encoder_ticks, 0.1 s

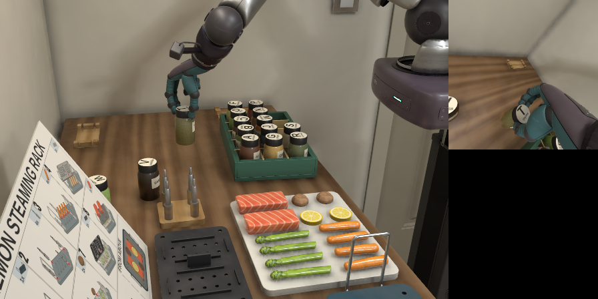R joints 38 59 59 99 80 -69 -66, 598 -59 1012, 0 0 -100, 62 -79 0, 35, tips 15 21 124, 24 70 125, 7 71 125, -10 41 59, -22 40 53. Torso joints 805. Base. Camera 632 997 1408, -11 -90 -43, -99 12 1
2482,2720,2721,3177,2963,1265,1298,35,15,21,124,24,70,125,7,71,125,-10,41,59,-22,40,53,805,0,0,2048

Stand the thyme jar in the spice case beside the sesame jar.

2581,2620,2779,3301,3010,1275,1303,19,16,37,121,23,64,124,6,63,123,-10,41,58,-21,41,52,805,0,0,2048
